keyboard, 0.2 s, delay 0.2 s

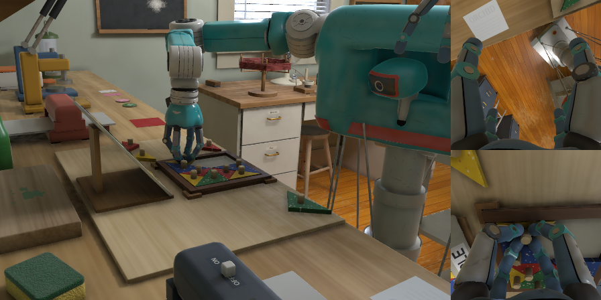R -88 332 947, -2 100 0, 95 2 -32, 13, tips 0 -13 122, 13 0 123, 0 13 122, -13 0 123. L 319 52 620, 0 100 0, -81 0 58, 126, tips 0 73 123, 73 0 123, 0 -73 123, -73 0 123. Base. Camera 368, 1 31 95, 100 -3 0

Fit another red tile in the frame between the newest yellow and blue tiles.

R> d1 r15 w2 e1 z9 thumb 0 -3 0 index 4 0 0 middle 0 4 1 ring -5 0 0
